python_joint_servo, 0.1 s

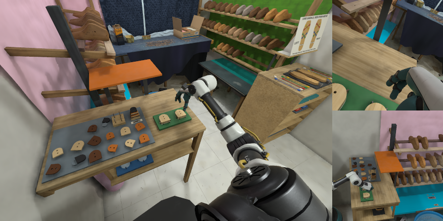R joints 20 44 94 50 -74 18, 526 -435 106, 3 27 -96, 99 -16 -1, 71, tips 15 -1 125, 21 96 125, 5 73 120, -10 41 66, -22 39 59. Torso joints 457. Base. Head -31 44. Camera 62 -49 624, 62 -38 -69, -52 -85 0
arm.servo_j([0.355, 0.774, 1.641, 0.880, -1.295, 0.308])
arm.gripper.move(0.071)
arm.move_thumb(0.015, -0.001, 0.125)
arm.move_index(0.021, 0.096, 0.125)
arm.move_middle(0.005, 0.073, 0.120)
arm.move_ring(-0.010, 0.041, 0.066)
arm.move_little(-0.022, 0.039, 0.059)
torso.move(0.457)
base.move(0.000, 0.000, 0.000)
head.move(-0.549, 0.760)

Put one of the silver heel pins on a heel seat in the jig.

arm.gripper.move(0.070)
arm.move_thumb(0.015, -0.012, 0.123)
arm.move_index(0.015, 0.105, 0.123)
arm.move_middle(0.006, 0.044, 0.075)
